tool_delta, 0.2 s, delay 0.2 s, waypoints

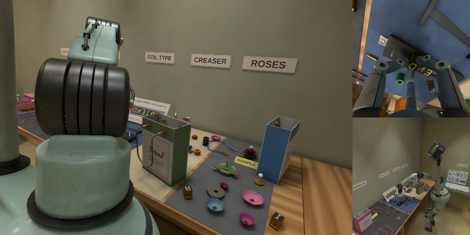R -346 347 922, -1 100 -5, 85 -1 -52, 19, tips 0 -14 145, 18 9 145, -17 9 146. Base. Camera 396, 2 31 95, 100 -5 0

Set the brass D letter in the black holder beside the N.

R500500503501500500485t500505498i483496492m520494490 B500500500
